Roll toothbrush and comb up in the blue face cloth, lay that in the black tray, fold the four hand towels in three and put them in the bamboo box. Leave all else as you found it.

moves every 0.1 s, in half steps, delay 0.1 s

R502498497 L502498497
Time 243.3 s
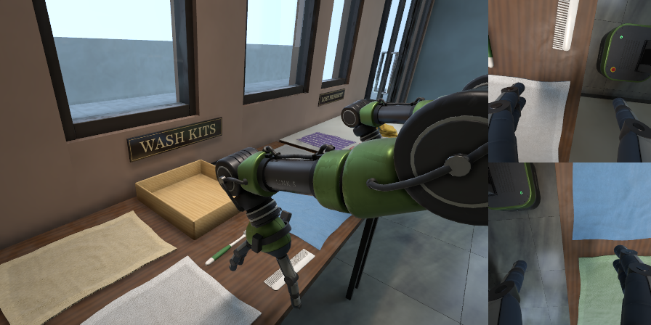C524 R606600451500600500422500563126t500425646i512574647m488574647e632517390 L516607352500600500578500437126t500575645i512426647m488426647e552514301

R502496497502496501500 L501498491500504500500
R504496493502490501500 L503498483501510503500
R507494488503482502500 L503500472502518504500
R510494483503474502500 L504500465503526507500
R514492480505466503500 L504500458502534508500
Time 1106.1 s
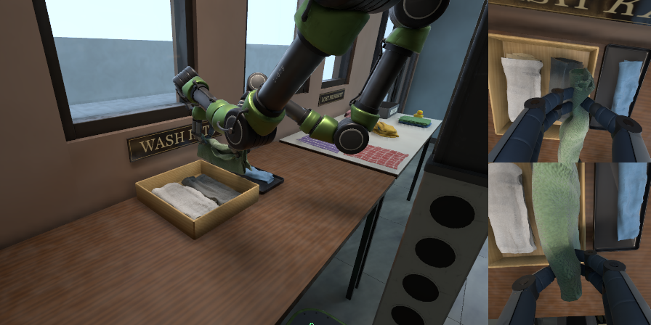C524 R499586470497600502563500578003t500491644i512511646m488511647e589561456 L464583492496600503563500577006t500523643i512500646m488500645e507543409

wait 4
R500504500 L500502500
R500508500 L500508500
R497514501 L499512502
R497516501500502500500 L496516502
R496520502 L496518502
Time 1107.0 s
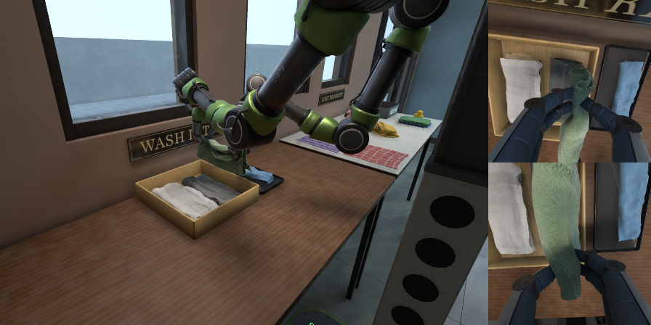C524 R499587470497600502563500578003t500491644i512511646m488511647e589561456 L464584493496600503563500577006t500523643i512500646m488500645e506543409

R496522502 L496522502500502500500
R496524502 L496522502
R496524502 L495524504
R496526502500502500500 L495524504502500501500
R495526504 L497524505
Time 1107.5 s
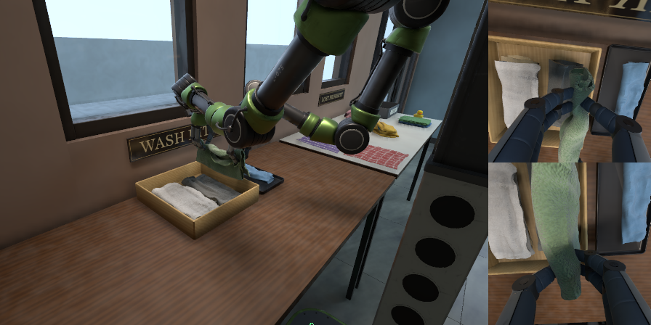C524 R498593471497600502563500577003t500491644i512511646m488511647e589561456 L463590494496600503564500577006t500523643i512500646m488500645e506542410

R496526502 L498524503
R496524502 L500522504
R498524503 L501524505
R501526503500502500500 L503522507
R502526504 L506524506
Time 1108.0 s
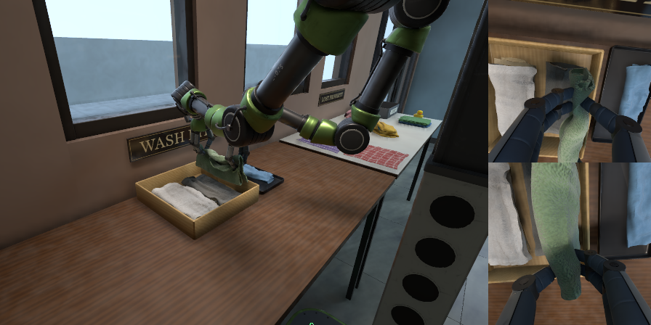C524 R497598472497600502564500577003t500491644i512511646m488511647e589561456 L462595495496600503564500577006t500523643i512500646m488500645e505542410

R505524503 L506522506
R505522503 L509522505500500500500
R505520503 L507518504
R505518503 L507516504
R504514500 L505512503
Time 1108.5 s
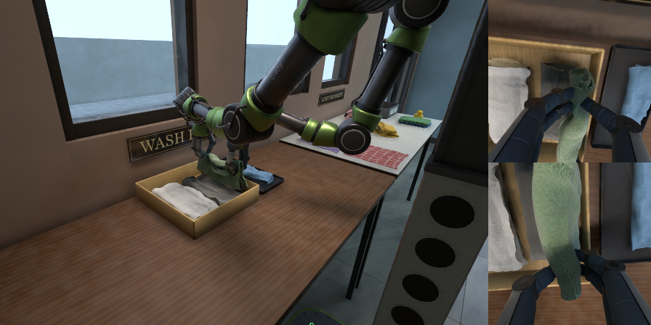C524 R497604473497600502565500576003t500491644i512511646m488511647e591561456 L463600497496600503565500576006t500523643i512500646m488500645e505541411

R503508499
hold
hold
hold
R501502498 L501502498
R501504498 L499506497
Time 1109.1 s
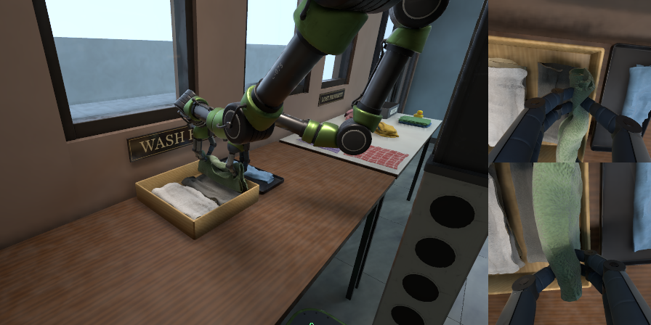C524 R498606474497600502565500576003t500491644i512511646m488511647e591561456 L464602497496600503565500576006t500523643i512500646m488500645e505541412

R500508496 L499510495
R500510496502498501500 L497512493
R499514495 L496514491
R497514493503498499500 L493514489502500501500
R494512490 L491514488503500499500
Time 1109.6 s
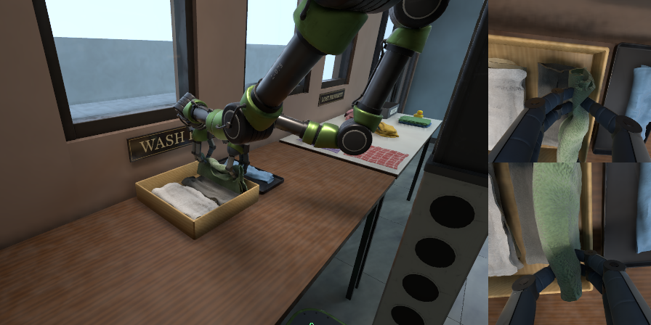C524 R497608473497600503565500576003t500491644i512511646m488511647e591561455 L463605496496600503565500576006t500523643i512500646m488500645e505541411

R491510488504500498500 L490514485504500498500
R489510487504500498500 L489514484504500498500
R490510485504500498500 L490514482504500498500
R492510486504500498500 L490512482504500498500
R492510486504500498500 L490512482505500496500
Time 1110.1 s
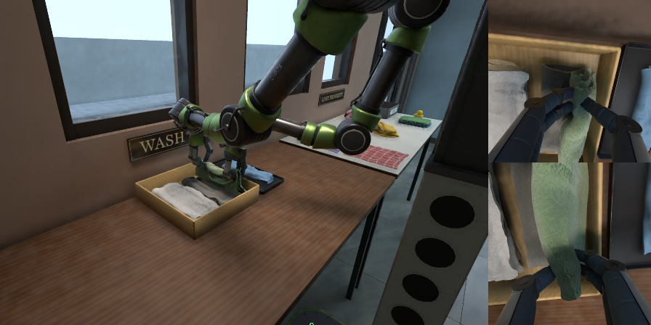C524 R495611471499600505565497576003t500491644i512511646m488511647e590561455 L460608493498600506565497576005t500523643i512500646m488500645e504541410

R491510488505500496500 L489512484
R491510488 L489512484505500496500
R489510487505500496500 L489512484
R490512485 L489512484505500496500
R490510485505498496500 L490512485505500496500
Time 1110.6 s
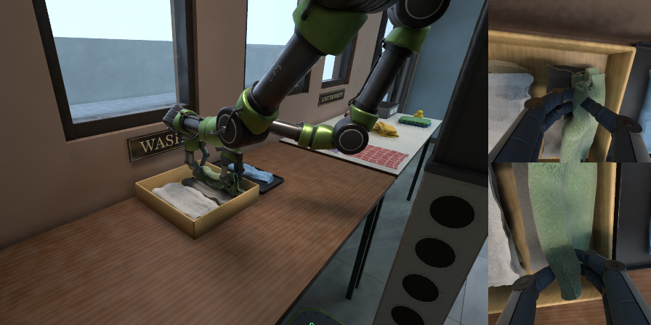C524 R493614468502600508565493576003t500492644i512511646m488512647e587560455 L457612490500600509565493576005t500523643i512500646m488500645e502542407

R492510486504498498500 L489512484507500497500
R492510486507500497500 L489514484
R491510488 L491514483504498498500
R491512488505500496500 L490514485505500496500
R491512488504500498500 L490514485505500496500
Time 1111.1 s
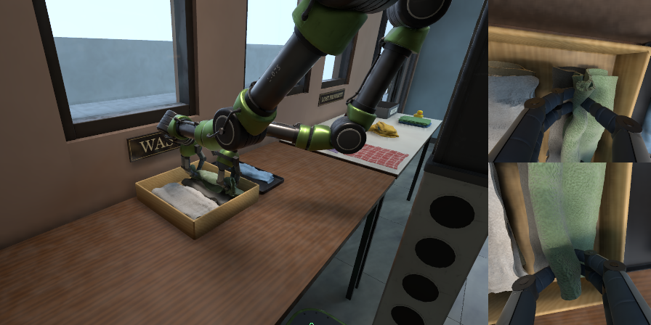C524 R491616465504599512565488575003t500492644i512511646m488512647e585560454 L455615487503599512565489575005t500523643i512501646m488500645e501542405

R494512487504500498500 L490514485505500496500
R493510489504500498500 L492514486
R493508489504498498500 L494514487504500498500
R494508490504498498500 L493512489504500498500
R496508491504500498500 L494510490
